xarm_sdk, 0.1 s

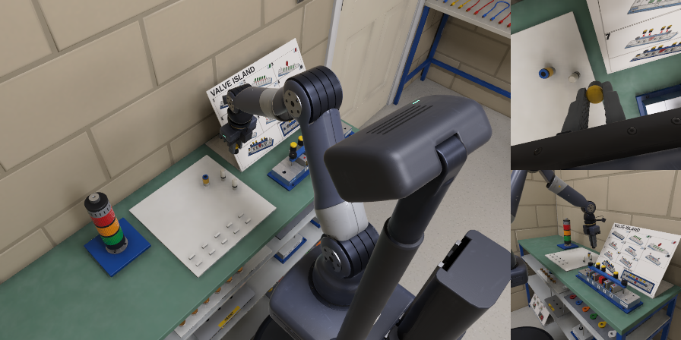R 557 -98 941, 18 -1 -98, 0 -100 1, 20. Base. Camera -132 506 1904, 46 -46 -76, -71 -71 0
arm.set_servo_cartesian([557.3, -98.0, 940.6, 179.5, -10.3, 0.1])
arm.set_gripper_position(158)
base.move(0.0, 0.0, 0.0)

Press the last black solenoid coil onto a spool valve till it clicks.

arm.set_servo_cartesian([536.8, -163.0, 940.0, 179.6, -10.2, 0.5])
arm.set_gripper_position(0)
base.move(0.0, -0.1, 0.0)
